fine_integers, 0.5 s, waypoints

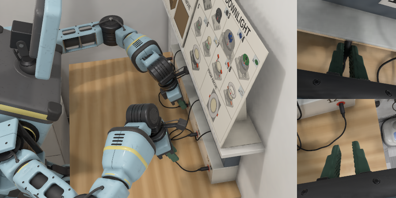R 531 -256 144, 42 0 -91, 0 -100 0, 22. L 633 44 47, 42 0 -91, 0 -100 0, 11. Camera 375 -941 1067, 9 71 -70, 99 -16 -3
53093,-25610,14364,30648,7,6790,2154,63252,4427,4660,-30666,-32,-6775,1128

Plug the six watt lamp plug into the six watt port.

53049,-25613,14377,30646,11,6795,2154,62863,4409,5310,-30666,-34,-6775,2228
